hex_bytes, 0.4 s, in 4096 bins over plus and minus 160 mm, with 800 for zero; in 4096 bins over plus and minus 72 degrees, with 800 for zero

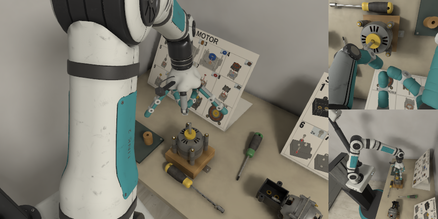R 29 615 579, 5 98 -19, 8 18 98, 12, tips 0 -14 133, 113 -36 129, 9 11 133, -8 11 132, -113 -37 129. Base. Camera 817, -4 73 69, 100 6 0

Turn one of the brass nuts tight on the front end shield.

7E08ECAA283C8308BAEBA800800800800800800800800800800800800800800800800800800
